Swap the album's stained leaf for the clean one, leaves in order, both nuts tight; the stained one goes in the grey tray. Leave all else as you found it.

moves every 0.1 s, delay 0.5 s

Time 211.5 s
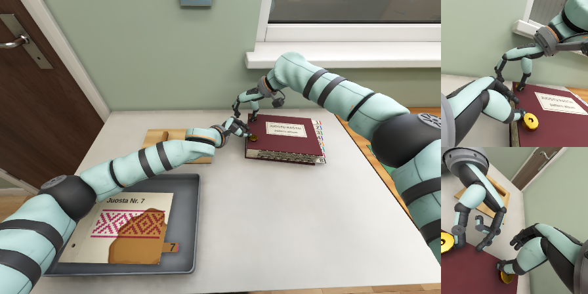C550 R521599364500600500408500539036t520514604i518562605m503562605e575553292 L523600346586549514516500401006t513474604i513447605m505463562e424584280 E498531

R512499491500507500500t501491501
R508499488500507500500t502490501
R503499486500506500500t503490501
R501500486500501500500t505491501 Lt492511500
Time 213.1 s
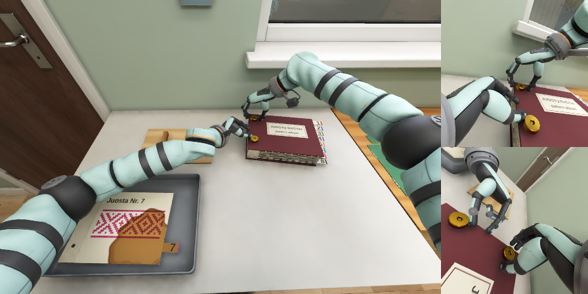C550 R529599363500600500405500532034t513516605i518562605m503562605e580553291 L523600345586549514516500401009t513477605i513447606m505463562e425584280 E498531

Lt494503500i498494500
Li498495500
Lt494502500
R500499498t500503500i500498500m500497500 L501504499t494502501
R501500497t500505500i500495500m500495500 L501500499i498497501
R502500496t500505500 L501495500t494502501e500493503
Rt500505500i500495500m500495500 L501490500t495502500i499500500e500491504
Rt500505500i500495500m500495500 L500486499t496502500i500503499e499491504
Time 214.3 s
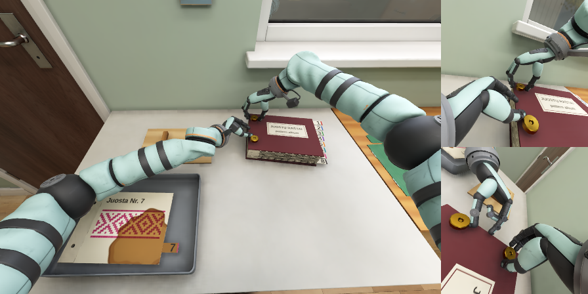C550 R529599362500600500405500532027t513519605i518559605m503558605e581553290 L523599345586550513516500401011t511476605i512442606m505463562e424582280 E498531

R494499497t502515496i499493497m501498498 Li500501500
R491499497t503522494i499489497m501497498
R489499496t503523493i499489496m501495498
R488499496m500495498
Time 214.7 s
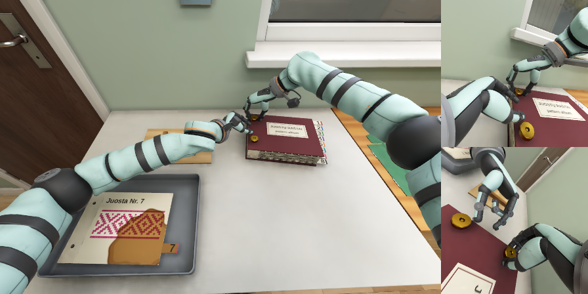C550 R529599362500600500405500532020t512522605i518555606m503554605e582552290 L523594345586550513516500401009t509476605i513446605m505463562e424580281 E498531

R487499496t502521493i500488496
R487499496
R490499497t503521493 L499498499
R493499497
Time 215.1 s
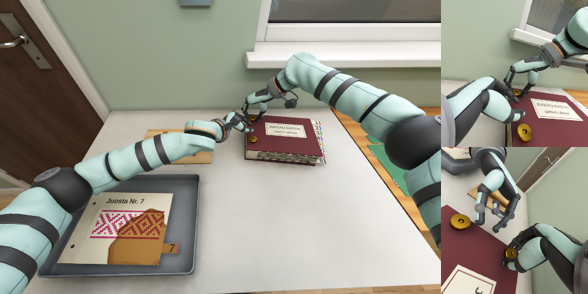C550 R527599361500600500405500532018t512522605i518553605m504553605e581553290 L523594345585550513516500401006t512474604i513447605m505463562e423579281 E498531

hold
R497499498
hold
hold
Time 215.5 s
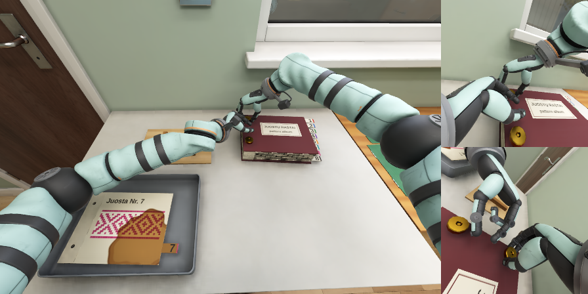C550 R523599360500600500405500532017t511523605i518553605m503553605e579553290 L523594345585550513516500401006t512474604i513447605m505463562e424579281 E498531

hold
Rt505521493
L499499499
L498499500
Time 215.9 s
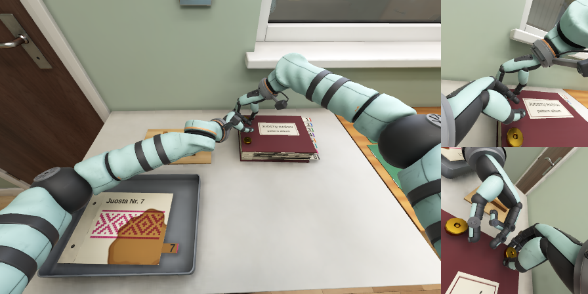C550 R521599360500600500405500532017t511523605i519553605m503553605e579553291 L523594345585550513516500401006t512474604i513447605m505463562e423579281 E498531

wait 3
R499499498t506524492i498487496m500493498 L497505499501498500500
R499499499t506524491i498487495 L495511499501497500500
R499499499m501493497 L496511498500498499500
R500499499i499486495 L498510498500498499500
L499509499500499500500
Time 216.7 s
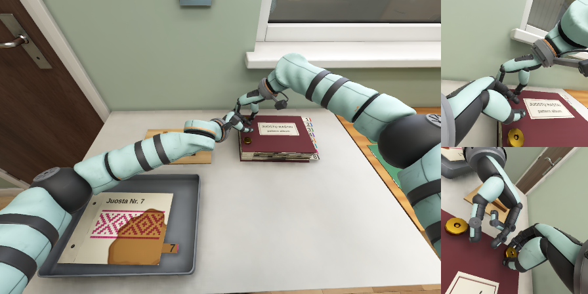C550 R521599360500600500405500532017t511523605i519553605m503553605e579553291 L523594345585550513516500401006t512474604i513447605m505463562e423579281 E498531

R500499499500501500500 L499507499
R500499499500508500500
R500499499500517500500e510493498 L500504499
R501499500500523500500 Lt497502501
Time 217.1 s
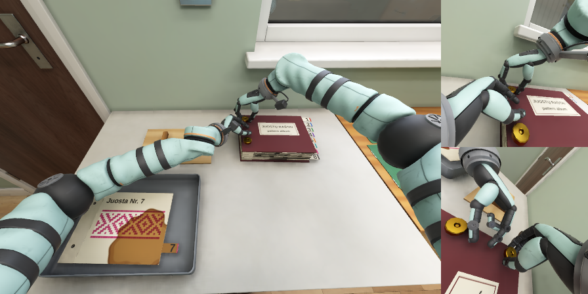C550 R521599360500600500405500532017t512523605i517553605m503552605e579553291 L521598345585550516518500402006t512474604i513447605m505463562e423583280 E498531

R501499500500527500500 Lt497503501
R501499500500531500500 Lt496503501
R500499500500533500500 Li498499500
R500499500500536500500e492475500 Lt495504500
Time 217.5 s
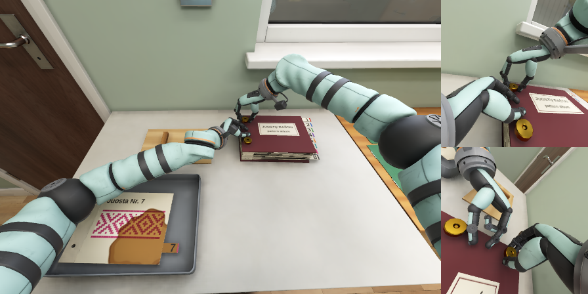C550 R521600360500600500407500537017t513524604i518553605m504553605e580553291 L521601346585549517519501402004t515472604i514448605m505463562e424585279 E498531

R501499500500538500500
R501499500500540500500 L500504499
R501499500500541500500 Lt495505501
R502499499500540500500 Lt494505501
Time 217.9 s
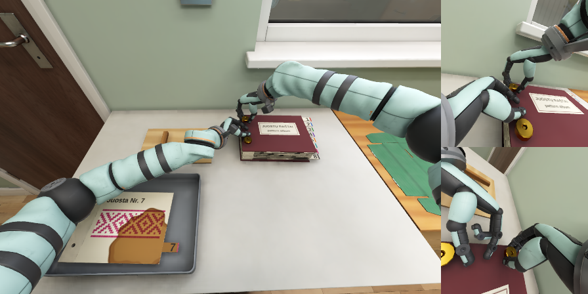C550 R522599360500600500429500571017t512524604i518553605m504553605e585545289 L521600346585549517519501402004t515472604i514448605m505463562e424585279 E498531

R502499499500539500500e468493506 Li498499501
R502499499500538500500
R502499499500536500500t508522492i498485494m500491497
R502499499500532500500 Lt493505500i497498500
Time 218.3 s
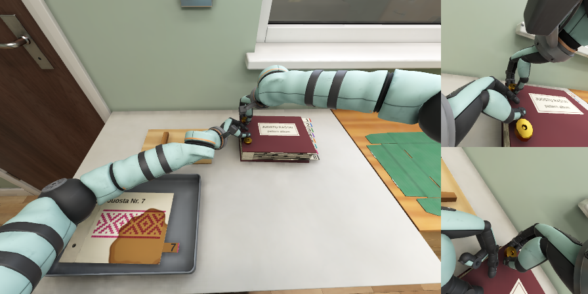C550 R521600361500600500478500598017t511524604i518553605m504554605e580535290 L521601346586549517519501402004t514473604i513448605m505463562e424585279 E498531

R502499498500529500500 Lt493505500i497497500
R502499498499526500500
R500499499499521500500t509524491m500494497
R499499499500512500500 Lt493506500
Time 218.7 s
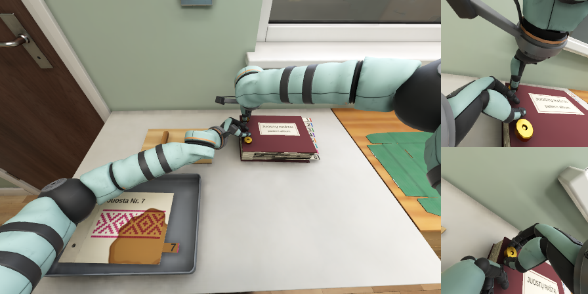C550 R522599361500600500536500593017t510524604i519553605m504554605e568531292 L522600346586549517519501402005t514473605i513448606m505463562e424585279 E498531

Li497497500
Rt512524492 Lt492506500
Lt492506501i497496500
Rt510518495i500488496m500496499
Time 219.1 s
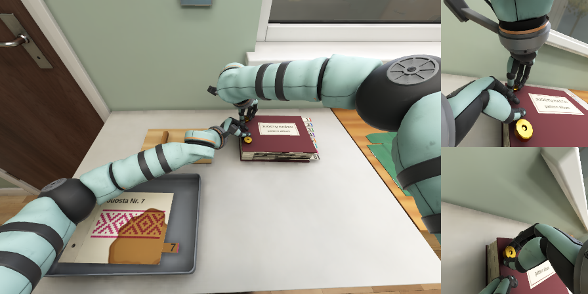C550 R522599360500600500572500569016t510524604i517554605m504551605e555533293 L521600346586549517519501402005t514473604i513448605m505463562e424585279 E498531

Rt503506499i500496499m500498500
Rt500499500i499500500m500501500 L500504499
Rt500498500i499501500 L500503499t491507500
Rt501498500i499502500m500502500
Rt501498500i500502500m500502500 L500502499t491507500
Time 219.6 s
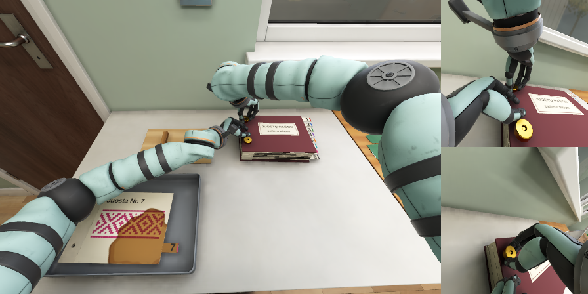C550 R522599360500600500579500561016t509524604i518554605m504552604e552534293 L521600346586549517519501402005t514473604i513448605m505463562e424585279 E498531

R501498499t502494500i500505500m500506500
R501493499t503493500i500507500m500508500 L500501498
R501487499500499500500t503495500m500506500 Lt490507501
R502482496500493500500t502498500i500502500e508488498 L500500498
R504481493500486500500t502500500e519483496 L500499498t490507500
R508486490500477500500 L501497499i499500500
R510493487499470500500 L501495499500501501500t491507500i500502500
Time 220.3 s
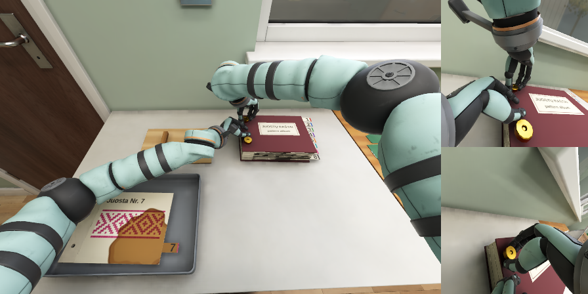C550 R522599360500600500579500561024t509520604i517558606m504556605e552533292 L521600346585549517519500402006t514474604i513447605m505463562e424585279 E498531

R511496487499467501500 L500495501500505501500t493505500
R510497487500466501500 L500496503500510500500
R509497486500466500500 L500498504500512500500
R508498486499466500500 L499499504500513500500e497468512
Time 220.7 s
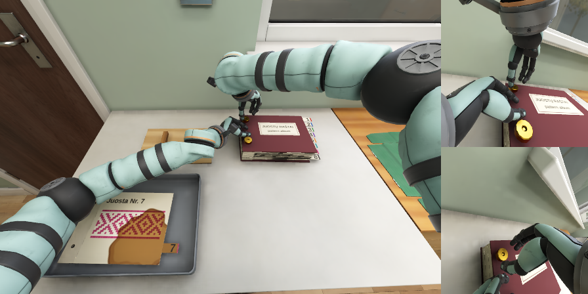C550 R523593359500600500572499569034t512516604i517563605m503562605e557527291 L521600345585549517519500402008t512474605i512445606m505463562e424585279 E498531

R505499486499467500500 L499499504500514500500t499500500
R501499485500467501500e525508490 L500500504500514501500t500498499
R497500485500468501500 L501500503500512500500t501497499
R494501485499470500500 L499500505500510500500t501496499e538426513
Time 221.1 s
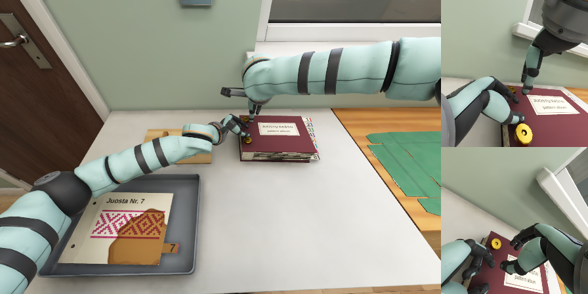C550 R527591354500600500530500595033t513516604i517562605m504562605e578524287 L522598346586550510512500401011t506479605i513447606m505463562e422580281 E498531

R491501484499470500500 L496498508501510500500t502495499e548436507
R489501483499468501500 L495496507501512501500t503494499
R488502484499466501500 L498499502500511502500t504496500
R488503485500466500500 L499504499499507501500t503498500
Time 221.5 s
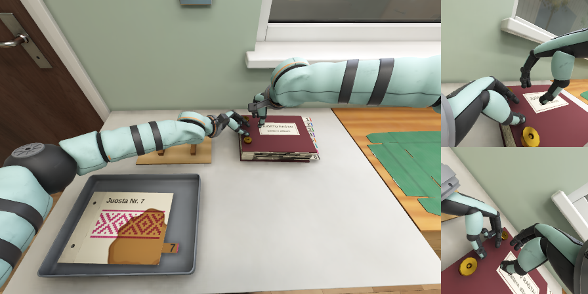C550 R529590348500600501479500598033t513516604i517562605m504562605e593527282 L522599348586550492490500400013t507481605i513447606m505463562e423563286 E498531

R490506487500476500500 L498507499
R493511491500488500500 L498508499e501515501
R496515495 L499509498500500501500e500514501
R499516499499499500500 Lt501501500
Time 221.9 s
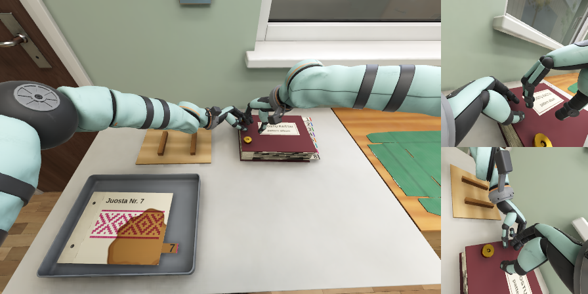C550 R525591340500600500436500577033t513516604i517562605m504562605e598531279 L521598351584549478474501403008t509475604i513447606m505463562e438539289 E498531

R500512501 Li499498500
R500504501
Lt498501501
Lt497501501i498494501
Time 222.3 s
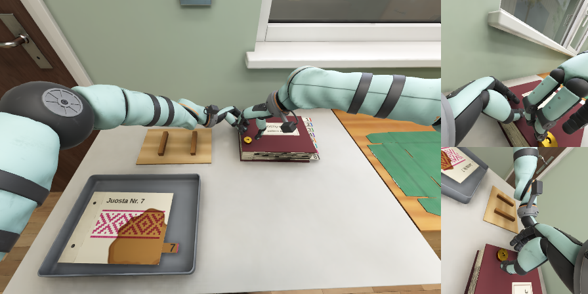C550 R521594336500600501413500549033t513516604i517562605m504562605e599537281 L521600352582550472468501405005t512473604i513448605m505463562e442541290 E498531

Li498493501
Lt496502500i498492501
Li498491501m500500501
Lt495502500i497490502
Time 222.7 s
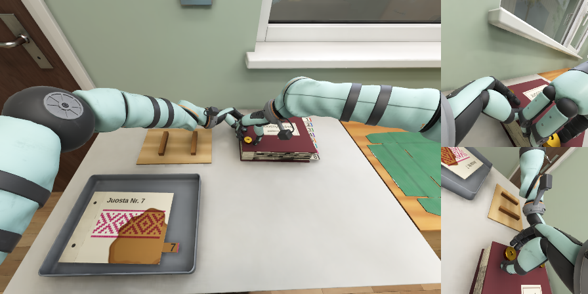C550 R521599336500600500412500548033t513516604i517562605m504562605e599540282 L521601352582550473468501405003t515473604i514452604m505463562e442542290 E498531

Lt495503500i498490502
Li498489502
Lt494503501i497489502
Li497488502
R501500500t500504500i500496500m500497500 Lt494504501m500500499
R501500501t500505500i500494500m500496500 Li497487502
Rt500505500m500496500 Lt493505500
R500499501501500501500t500504500i500494500m500496500
Rt500504500i500494500m500496500 Lt493506500i497486502
R500499500500500500500t500501500i500494500m500496500 Li497486501
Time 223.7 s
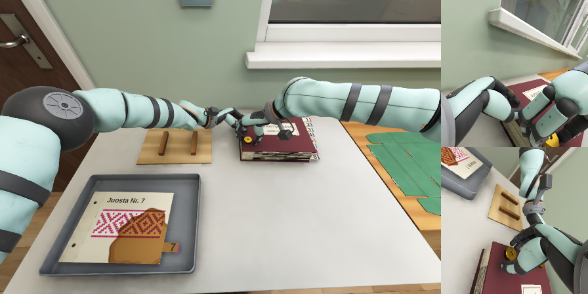C550 R521599336500600500412500548033t513516604i517562605m504562605e599540282 L521600352582550473468501405003t514472605i513450605m505463563e442542291 E498531

Rt500499500i500499499m500496500 Lt493506500i497485501
Ri500500499m500496500 Lt492506500
R501500500500503500500m500496500 Li497485501
R501500500500511500500t500507499i500494499m500499500
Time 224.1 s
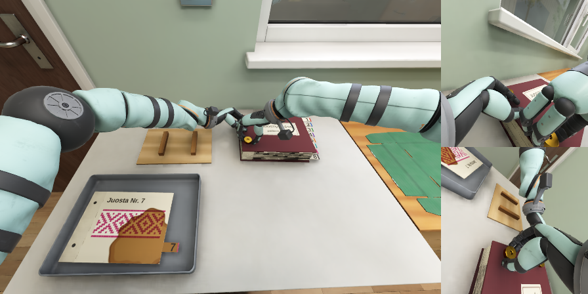C550 R521599336500600500412500548024t513521604i517556606m504557605e599541282 L521600352582550472468501405003t514472604i513450605m505463562e442542291 E498531

R500500500500519500500t501516496i500488497m500497498 Li497485501
R500499499500526500500t502523493i499483495m500494497 Lt492507501
R501499499500531500500t503523492i499484494m500493496 Lt492508501
R501500500500535500500i499483494m500491496
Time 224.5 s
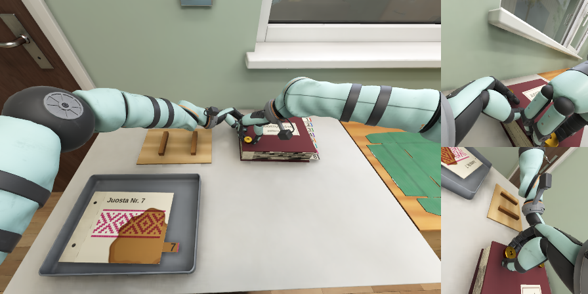C550 R521599336500600500412500548021t513520605i518555606m504553605e599541282 L521600352582550472468501405004t514473604i513449605m505463562e442542291 E498531

R501500500499537500500t507521493
R502499500500538500500i498484494e480491509 Lt491509501i497486502
R501499500500538500500t509521493
R501499500500536500500
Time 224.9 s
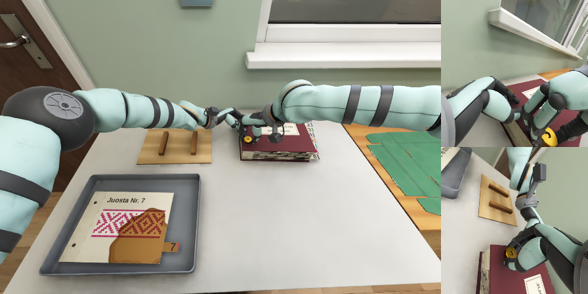C550 R521600336500600500428500570017t510523604i518553605m503553605e598536282 L521600352582550473468501405004t513472604i513448605m505463562e442542291 E498531

R501499499500532500500 Lt491509501
R500499499499527499500t511521492i497483493m501493497 Lt491509501
R500499499499520499500
R500499499500511500500
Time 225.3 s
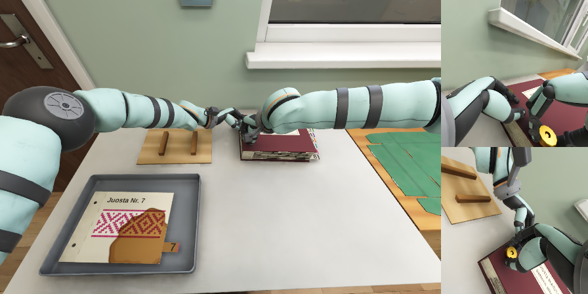C550 R521600336500600500475500597016t508525604i521553605m502553605e592532284 L521600352582550472468501405004t513472604i513448605m505463562e442542291 E498531

R499499499500504500500t514521492i499482493m501496498 Lt491510501
hold
hold
Rt510514496i500488496m500498500
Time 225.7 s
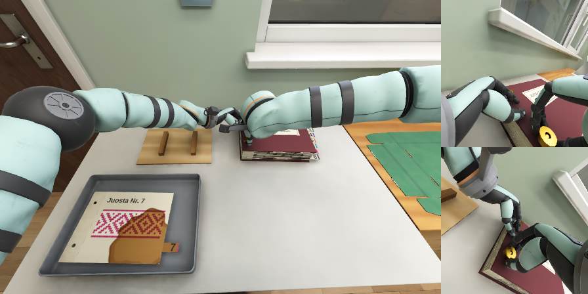C550 R522600337499600501523500597015t506525604i519553606m503552604e582528288 L521600352582550472468501405005t513473604i513447606m505463562e442542290 E498531

Rt502503499i500497499m500499500 Lt491510500
Rt500499500i500501500m500501500 L501504499i498487500
Rt500499500i499501500
Rt501498500i499502500m500502499 L500504499
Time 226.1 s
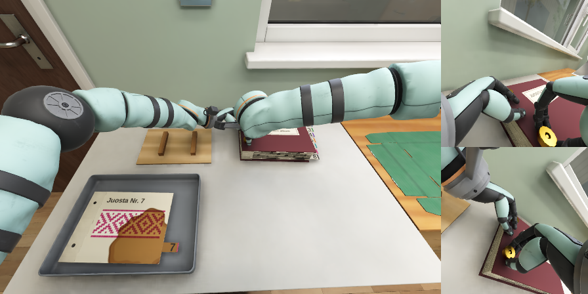C550 R522600337500600501532499595014t507525603i517553605m504550604e579528288 L521600352582550472468500405006t513473605i513447606m505463562e442542291 E498531

Rt501498500i499502500m500502500
Rt502493500i500506499m500508500
Rt504493501i501508499m500511501 Li498487501
Rt504495501i501506500m500511501
Rt504498501i501502500m500505501 Li498488501
hold
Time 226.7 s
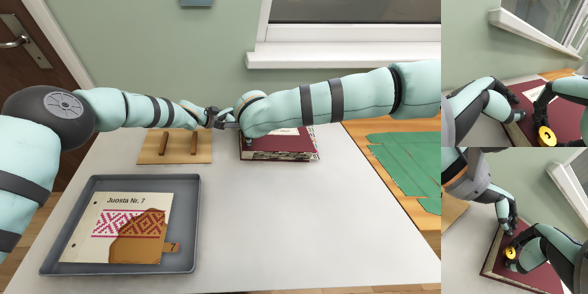C550 R522599337500600501533499595019t506523603i517556606m503552604e579527288 L521600352582550472468500405007t513474604i513447605m505463562e442542290 E498531

Rm500499500
Rt501500500 L500503499
Rm500499500 Lt491508501
hold
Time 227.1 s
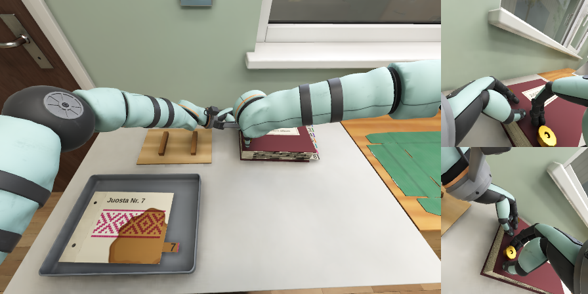C550 R522599336500600501532499595034t510516604i517563605m503562605e579527288 L521600352582550472468500405007t513475604i513447605m505463562e442542290 E498531

L500502499i498489502
R500497499
R500491499 L500502499i498490501
R501483500500498500500 L500500499
R500472500500491500500e508487493 L500495499
R500469499500487500500 L500492499t493507500i499492501
R500480498500491500500 L500494499t496503499i499496500
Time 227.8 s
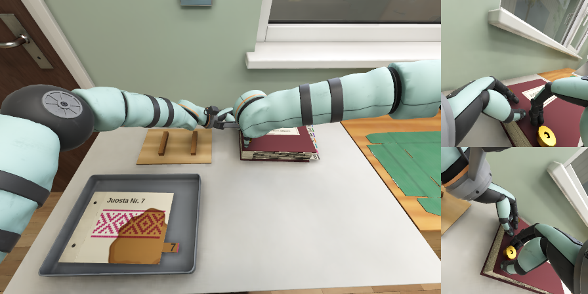C550 R522599336500600501532499595034t512516605i518563605m503563605e579527288 L521600351582550472468500405008t512475605i512445606m505463562e442541290 E498531

Lt505495499i501507499
Lt507493499i501510498
Lt507493500i501508499
R500499499 Lt504496500
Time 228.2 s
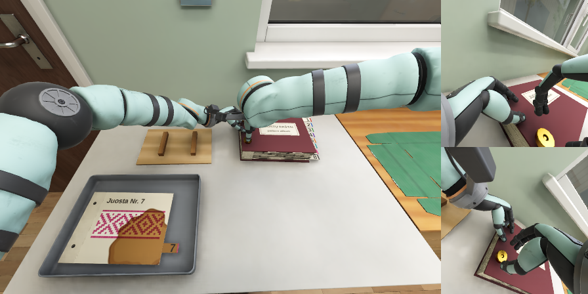C550 R522591336500600501524499597034t512516605i518563605m503563605e581524286 L521599351582550472468500405016t506480605i512439607m505463562e442540290 E498531

hold
R500499498 L500499497i500501500
hold
hold
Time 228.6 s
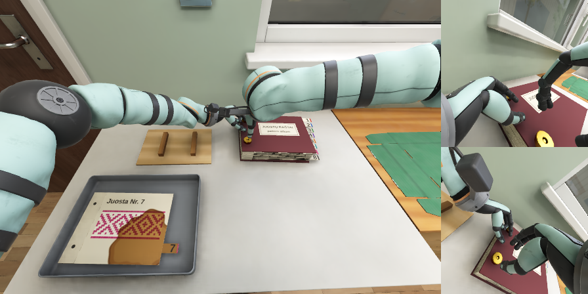C550 R522588336500600501519499598034t512516605i518563605m503563605e584522284 L521598351582550472468500405011t510477605i512444606m505463562e442539290 E498531

R508491502500498500500t500499500i500501500m500501500 L499488498
R516484504500496500500t500493500i500507500m500507500 L497477497t501506500i500494500
R519482504500496500500t500488500i500512500m500513500 L492476493t501512500i500488500
R519482505500496500500t500486500i500513500m500513500 L486479491t500514500i500486500
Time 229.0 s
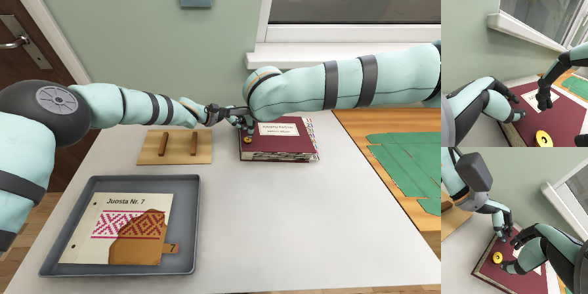C550 R522588336500600501519499598034t512516605i518563605m503563605e584522284 L521598351582550472468500405007t512474605i513447606m505463562e441539290 E498531

R518482506500496500500m500509500 L482482490
R518482505500496500500 L480484489
R518482505500496500500 L480484489
R519481505500496500500 L480484488
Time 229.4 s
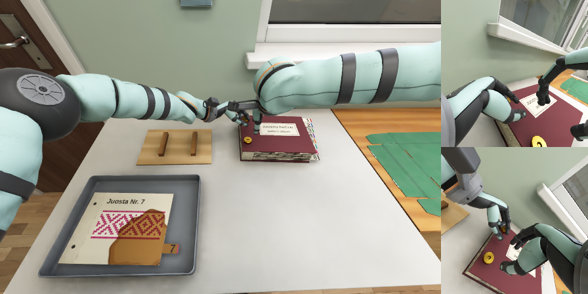C550 R526584337500600500515500599041t512513605i518566605m503566605e588521282 L520592350582550472468500405010t513477605i513445606m505463562e440535289 E498531

R519481505500496500500 L479485488
R517483505500496500500 L481486490
R510490502 L488491493
R503496500
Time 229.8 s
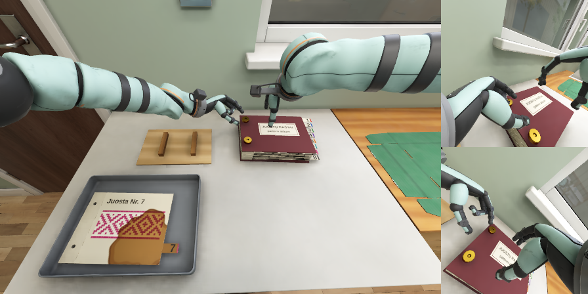C550 R535576340499600500509500600063t512501605i518577605m503577605e596520277 L512585346582550473468500405028t512488605i513433606m505463562e432527287 E498531

hold
hold
hold
hold
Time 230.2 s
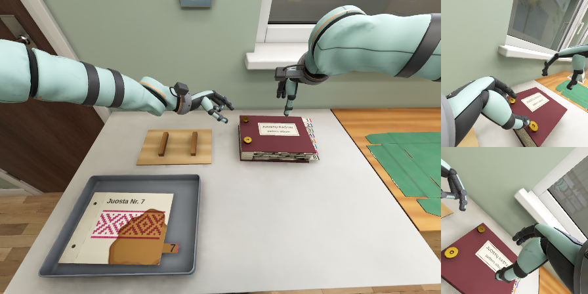C550 R543569343499600500503500600064t512501605i518577605m503577605e601519273 L504579342582550473468500405028t512489605i513432606m505463562e423521283 E498531

hold
R499498499
hold
hold
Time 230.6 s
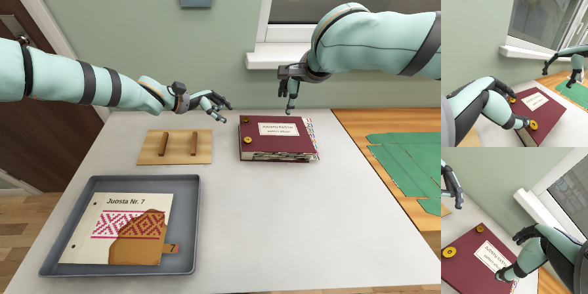C550 R543569343499600500503500600064t512501605i518577605m503577605e602519273 L504579342582550472468500405028t512489605i513432606m505463562e422520282 E498531

hold
hold
hold
hold
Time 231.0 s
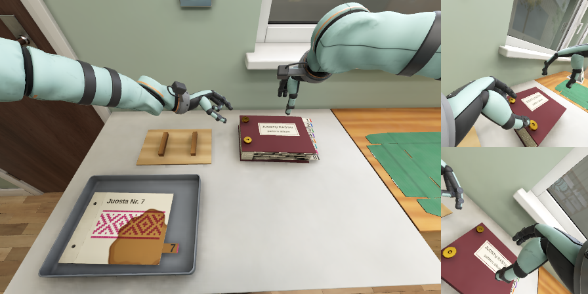C550 R543569343499600500503500600064t512501605i518577605m503577605e602519273 L504579342582550472468500405028t512489605i513432606m505463562e422520282 E498531

hold
hold
hold
hold
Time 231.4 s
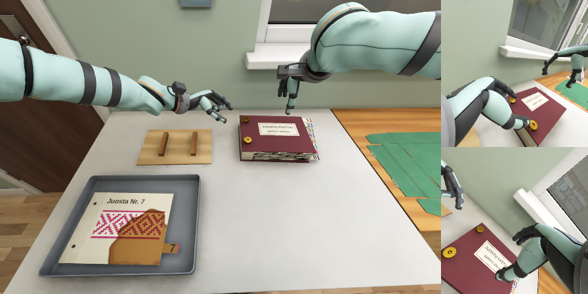C550 R543569343499600500503500600064t512501605i518577605m503577605e602519273 L504579342582550472468500405028t512489605i513432606m505463562e422520282 E498531

done
